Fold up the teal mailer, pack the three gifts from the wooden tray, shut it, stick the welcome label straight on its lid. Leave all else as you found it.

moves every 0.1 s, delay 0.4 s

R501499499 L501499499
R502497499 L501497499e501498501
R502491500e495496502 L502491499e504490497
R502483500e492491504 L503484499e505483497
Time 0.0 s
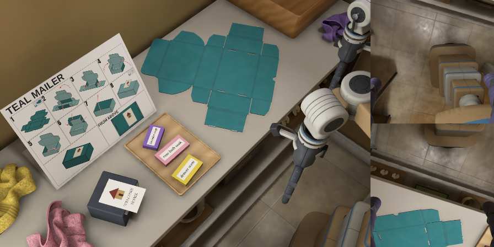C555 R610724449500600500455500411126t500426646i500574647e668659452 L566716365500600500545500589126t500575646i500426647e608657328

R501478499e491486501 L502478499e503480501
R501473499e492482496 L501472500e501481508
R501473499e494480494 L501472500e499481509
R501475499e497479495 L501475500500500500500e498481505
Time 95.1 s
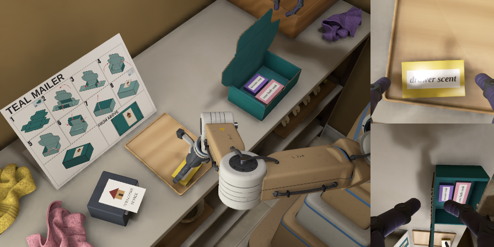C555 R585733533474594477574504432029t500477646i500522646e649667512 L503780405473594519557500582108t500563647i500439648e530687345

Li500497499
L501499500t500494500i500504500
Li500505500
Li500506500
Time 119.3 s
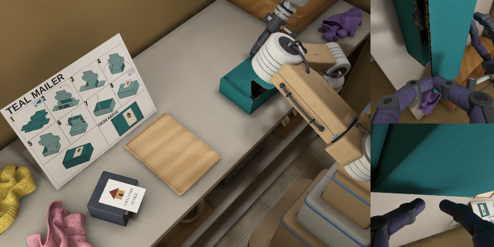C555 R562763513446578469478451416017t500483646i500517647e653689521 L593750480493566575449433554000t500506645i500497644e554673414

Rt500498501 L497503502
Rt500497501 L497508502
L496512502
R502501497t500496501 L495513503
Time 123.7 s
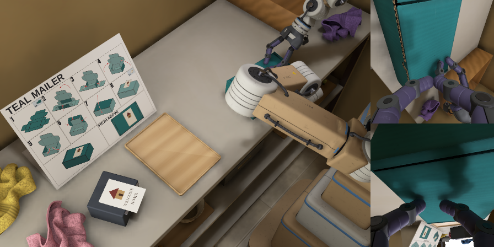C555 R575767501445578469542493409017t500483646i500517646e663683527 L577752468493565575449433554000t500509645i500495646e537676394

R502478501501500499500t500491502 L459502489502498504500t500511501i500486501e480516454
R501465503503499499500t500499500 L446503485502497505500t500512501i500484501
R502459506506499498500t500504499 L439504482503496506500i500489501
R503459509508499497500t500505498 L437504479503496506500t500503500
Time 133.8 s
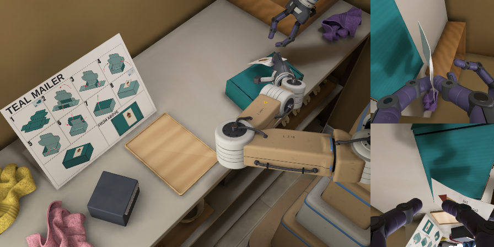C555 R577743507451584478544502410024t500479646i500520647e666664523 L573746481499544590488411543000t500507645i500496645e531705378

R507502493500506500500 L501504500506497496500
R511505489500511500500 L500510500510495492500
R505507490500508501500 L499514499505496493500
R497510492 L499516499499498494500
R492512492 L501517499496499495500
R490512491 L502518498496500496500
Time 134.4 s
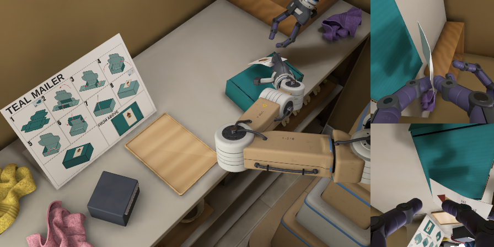C555 R578744505450584480540502408024t500479646i500520647e666664523 L573747481499541591485410540000t500507645i500496645e531710376

R489512489 L504516496496500497500
R489513488 L505514494495500497500
R489514488 L505513494495500497500e500498503
R489515488 L505513495495500497500e500497504
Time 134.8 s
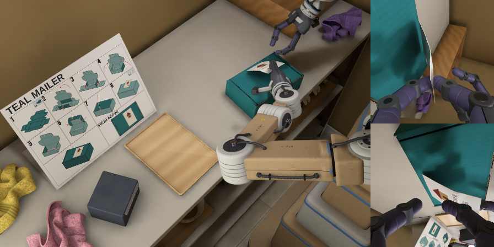C555 R577748502448584484534502406024t500479646i500520647e664667523 L573754481499540592475411539000t500507645i500496645e533717374

R491516491 L504511497494500495500e499493507
R494518493 L502508498492500493500
R497519496 L501505499489500492500
R499517499 L500503500488501492500
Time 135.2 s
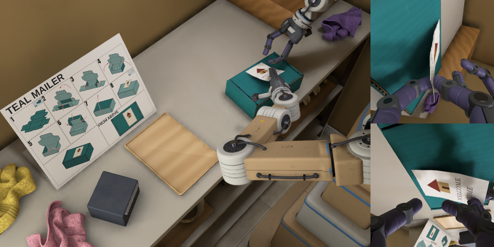C555 R572755497448584483534502406024t500479646i500520647e657671521 L574761479501546589471415544000t500507645i500496645e534718374

R501515499 L501502500492500495500t500488494i500515492
R502512499 L501500499497500498500
R502510500
R502513499
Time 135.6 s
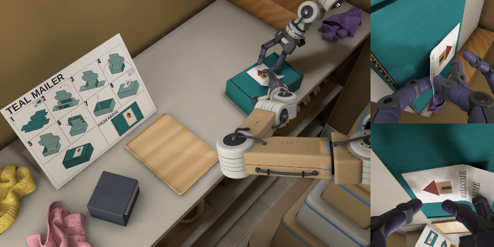C555 R568763494448584483534502406024t500479646i500520647e652677519 L575766478506555583463424553000t500507645i500496645e533714378

R503513499t500501500i500497499
R503513499t500505499i500490498
R503513499500500497500t500511497i500483495
R503513499t500514496i500479493
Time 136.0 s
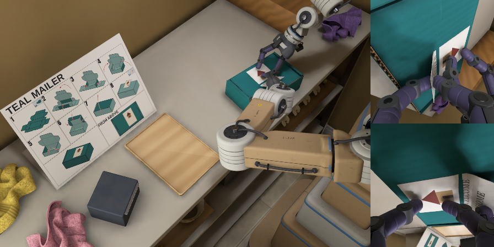C555 R568767494447583484534503406024t500480645i500520646e652681519 L575767478509561579459430559000t500507645i500496645e533711380

Rt500511497i500486495
Rt500493504i500514505 Lt500491496i500512494
Rt500489506 L501497500t500497499i500504498
Rt500488506 Lt500501500i500499500
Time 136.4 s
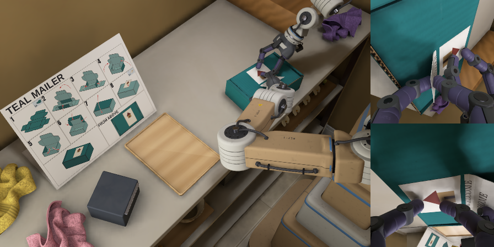C555 R567767495446583485533504406014t500483643i500513644e651681519 L575767478509561579459430559000t500507645i500496645e533711380

Rt500489505i500511503 L500496501500500500500t500503500i500497500
Rt500489505i500509503 Lt500505500i500495500
Rt500489505i500510503 L502497500t500507500i500490500
Rt500488505 L503498497i500490500
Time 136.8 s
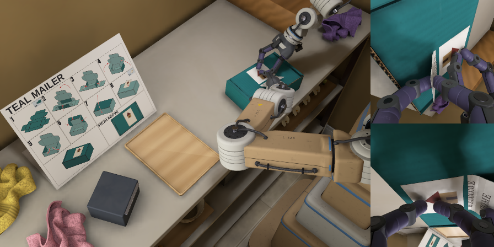C555 R567768495447583485533505406010t500485643i500511644e651681519 L575767478509561579460430559000t500508645i500495646e532711380

Rt500487505i500510504 L506498494i500491500
Rt500486505i500510504 L509500489t500502501i500492500
Rt500485505i500511504 L512499484i500492500
Rt500484505 L514498478i500491500
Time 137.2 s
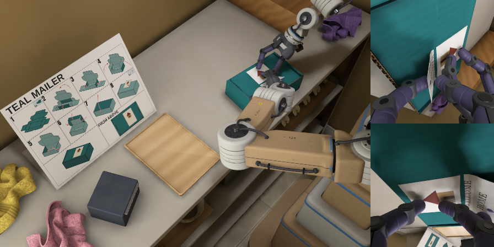C555 R567767494447583485533504406016t500483645i500516645e651681519 L574766478509561579460430559007t500513646i500489646e533710380

Rt500482506i500511504 L512496474i500490500
Rt500482505 L510494473
Rt500482504i500502502 L508495479i500491499
Rt500489502i500494502
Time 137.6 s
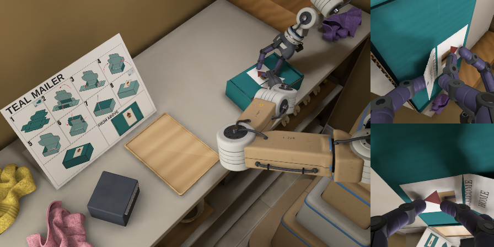C555 R568767494447583484534503406017t500485644i500518645e651681519 L576766477508561579459430558013t500516646i500487646e532711379

Rt500508497i500487501
Rt500512497i500484501 Li500498499
Ri500482500 Li500504500
Rt500504499i500481500 Li500506500
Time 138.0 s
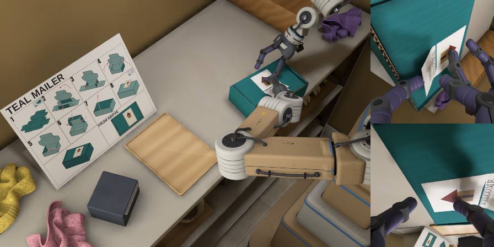C555 R568767493448583481534501406051t500469650i500536648e652681519 L578765469508561579459429558019t500517646i500481648e531711374

Ri500479499 L499500502
Ri500477498 L498500503
Ri500475497
Ri500473496
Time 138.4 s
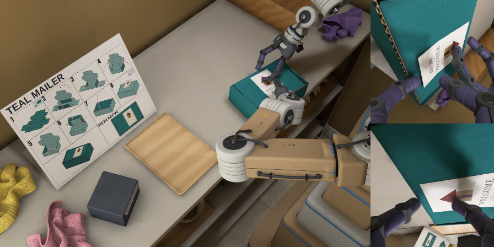C555 R568767493448583480534499406039t500478647i500533648e652682519 L579764467509561579460430559021t500517646i500479646e531711373

Ri500472496
Ri500471495
Ri500469494 L500499501
R500513509i500469493 L500494500
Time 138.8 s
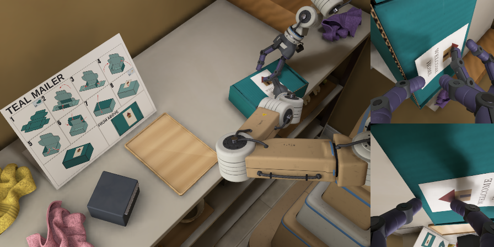C555 R568767492448583479535498406036t500479646i500531648e652682519 L578764468509561579460430559017t500517646i500483646e531711373

R499511510i500468492 L497488497
R499508508i500483495 L484483488499500500500
R499505508i500494499 L470481479498500499500
R499502506i500504503 L463480475496499498500
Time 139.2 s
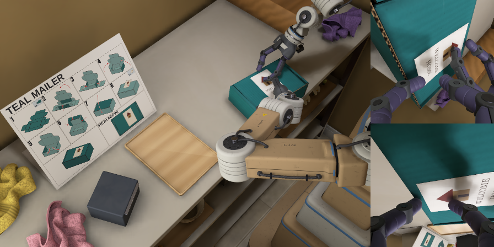C555 R568767492448583479535498406033t500479646i500528649e652682519 L578764467509561579460430559017t500517646i500484646e531710373

R499501507i500509505 L462481474493499496500e497471464
R499501507i500513506 L460482475490499494500e500470470
R499500505i500517507 L459483476488499493500e501474475
R500497503i500519507e497497497 L458483477488499493500e503479482
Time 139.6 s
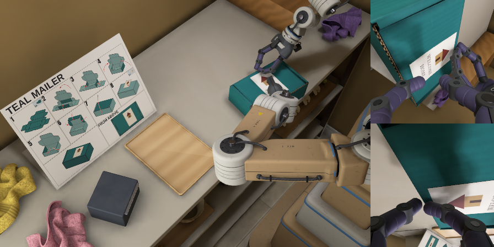C555 R566768495448584482534501406001t500479646i500497639e651682519 L571758463510562578459431560016t500517646i500484646e529704365

R500492501i500520507 L459484477488499493500
R501488499i500518505 L468486481490499494500
R504485496i500511502 L480490487493499496500
R515487482500502501500i500501499 L491493493
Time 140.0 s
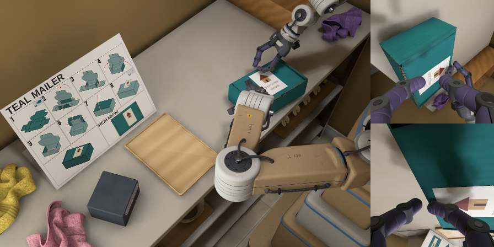C555 R565768498448584484534502406008t500479646i500503641e650682518 L553751452514570570453443567016t500517646i500484646e528692351

R525492467500503500500i500496499 L498497498
R525497467500502500500i500496499
R519501475i500497499e499496498
R511502486
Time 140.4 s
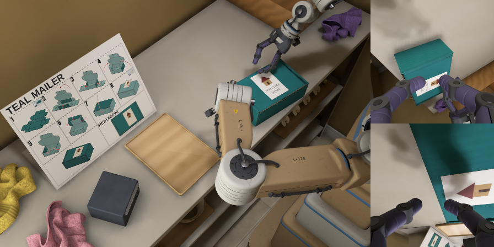C555 R565764497449584484533503406029t500479646i500524648e651678518 L539746443519578560447456573016t500517646i500484646e530687346

hold
hold
R502499500
hold
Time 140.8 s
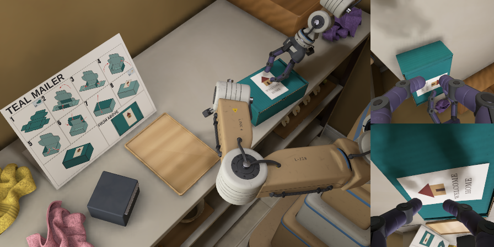C555 R574762484448584486531503405026t500479646i500521647e653675518 L538745443519578559447457573016t500517646i500484646e530686347

hold
L502498499
L504498498
hold
hold
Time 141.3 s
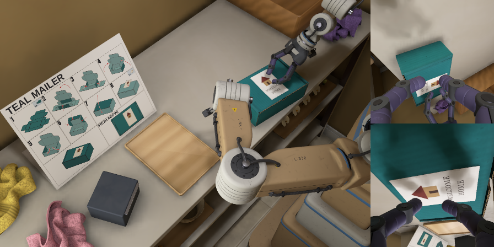C555 R575763483448584485531502405025t500479646i500520647e653674518 L538745443519578559447457573016t500517646i500484646e529686347

hold
R504500490
R506501481
R507502482
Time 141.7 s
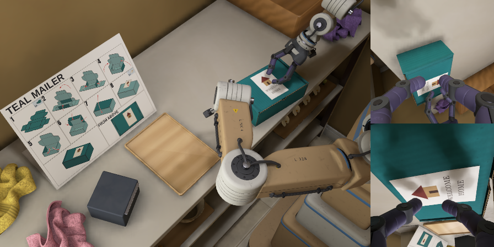C555 R575763483448584485531502405025t500479646i500520647e653674518 L539745442519578559447457573016t500517646i500484646e530686346

R508504487
R506507493
R504510498
R502512500
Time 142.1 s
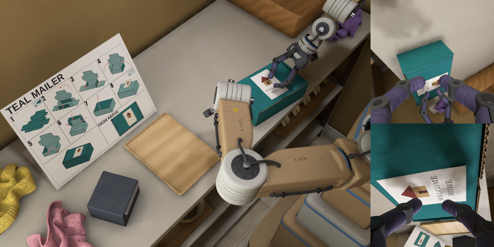C555 R576764478448584485531502405025t500479646i500520647e651675517 L539745442519578559447457573016t500517646i500484646e530686346

R501511500
R502510500
hold
R502503500
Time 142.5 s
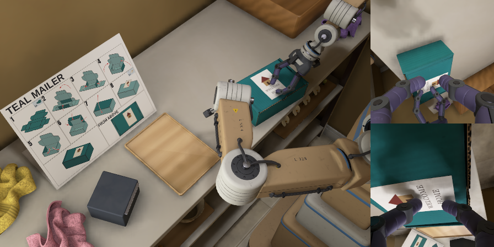C555 R578767476448584485531502405024t500479646i500520646e650677517 L539745443519578559447457573016t500517646i500484646e530686346

R502495500
R504487499i500500501
R508482496501499500500e504485499
R523487490507491502500e504484498 L503497499500500500500
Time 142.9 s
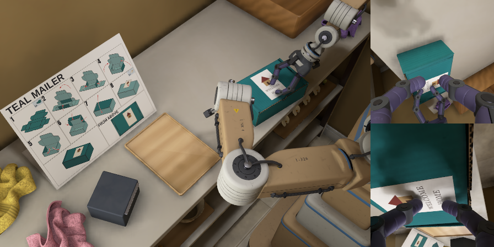C555 R578767476447583486530503405024t500480645i500520646e650678517 L539745442519578559447457573016t500517646i500484646e530686346

R536494484513483504500e504485498
R542498482516479505500e502486496
R541501482516479504500e498490494
R532513485512484503500e491505494
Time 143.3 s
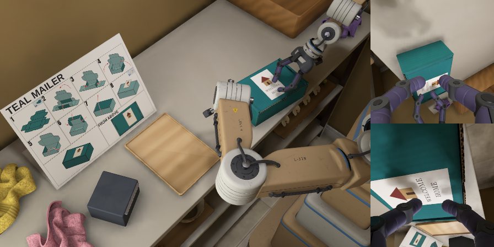C555 R580763475448584486533505406025t500479646i500520647e651674517 L539745443519578559447457573016t500517646i500484646e530686346

R523525488508489502500e487520497
R514526493e490524500
R506519497
R503510499500500500500
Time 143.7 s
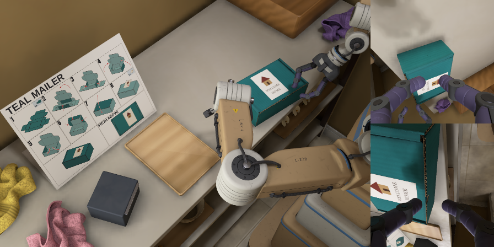C555 R597763467446583490557528423025t500479646i500520647e651668515 L539745442519578559447457573016t500517646i500484646e530686346

hold
hold
hold
R499501503
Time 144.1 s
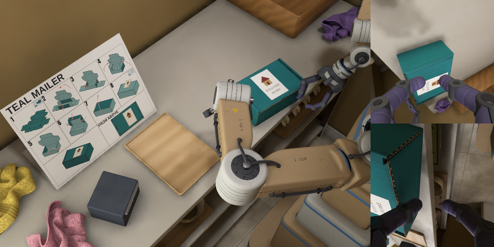C555 R601773465446583490562532429025t500479646i500520647e647677514 L539745443519578559447458573016t500517646i500484646e530686346

R496504507
R494503510
R494501510
R493500511e509508510
R493500511e511511512
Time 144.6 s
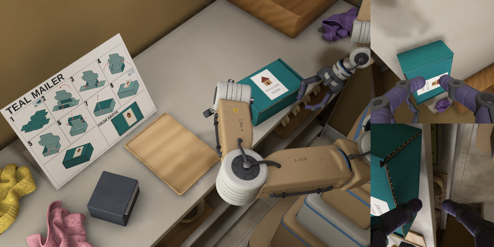C555 R601774465446583490562532429025t500479646i500520647e647678514 L539745442519578559447457573016t500517646i500484646e530686346

R494499511e510509510
R496498508e506502505
R500496501e502498501
R506491495
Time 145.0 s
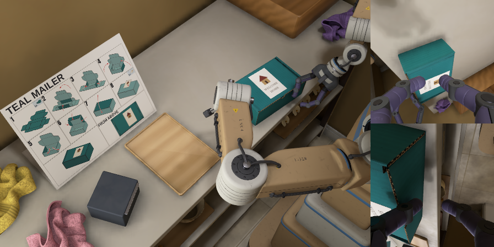C555 R598775469446583490562532429024t500479646i500520647e650681518 L539745442519578559447457573016t500517646i500484646e530686346

R513476495
R518462500499502500500
R519460513495506499500
R517465525492511497500
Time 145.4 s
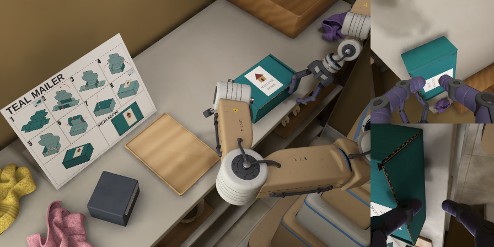C555 R596775473446583490562532429024t500479646i500520647e653682520 L539745443519578559447457573016t500517646i500484646e530686346

R516470533489514496500e550479518
R515471537488515496500
R515472539488516496500
R514474537488515497500
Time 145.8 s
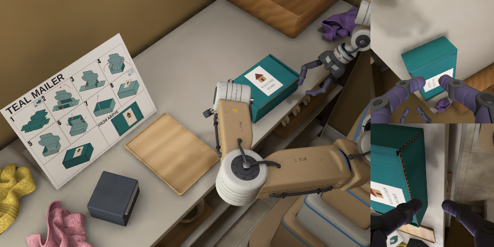C555 R602762474445583490559530425024t500479646i500520647e660671522 L539745442519578559447457573016t500517646i500484646e530686346

R512479528491512497500
R508486519494508498500
R503492509497504499500
hold
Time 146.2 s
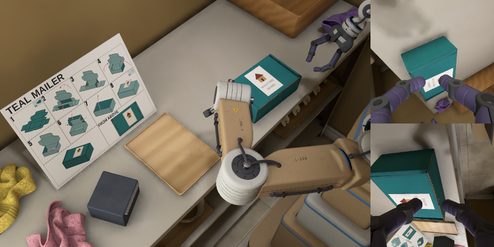C555 R608750489447584487542513410024t500479646i500520647e682664529 L539745443519578559447457573016t500517646i500484646e530686346

hold
hold
hold
hold
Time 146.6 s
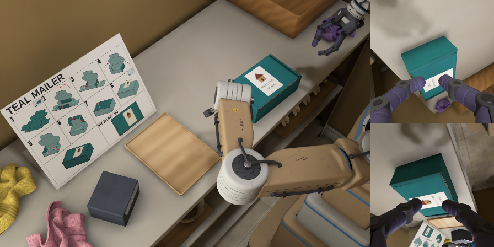C555 R612743498448584485531502405024t500479646i500520647e695664530 L539745443519578559447457573016t500517646i500484646e530686346

hold
hold
hold
hold
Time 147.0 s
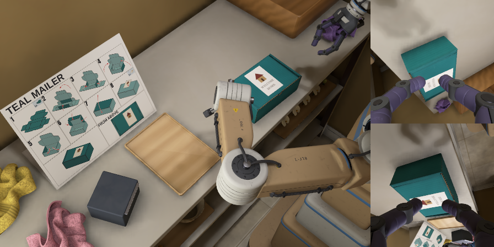C555 R611743498448584485530502405024t500479646i500520647e694664530 L539745443519578559447457573016t500517646i500484646e530686346

hold
hold
hold
hold
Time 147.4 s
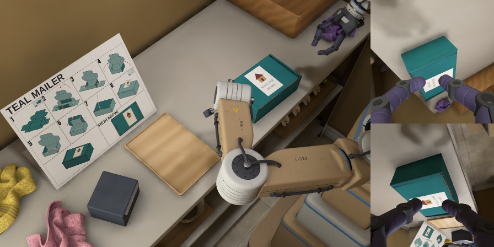C555 R611743498448584485531502405024t500479646i500520647e694664530 L539745443519578559447457573016t500517646i500484646e530686346

hold
hold
hold
hold
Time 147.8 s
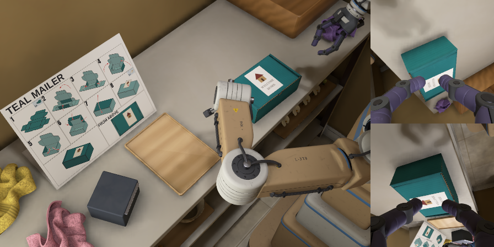C555 R611743498448584485531502405024t500479646i500520647e694664530 L539745443519578559447457573016t500517646i500484646e530686346

done
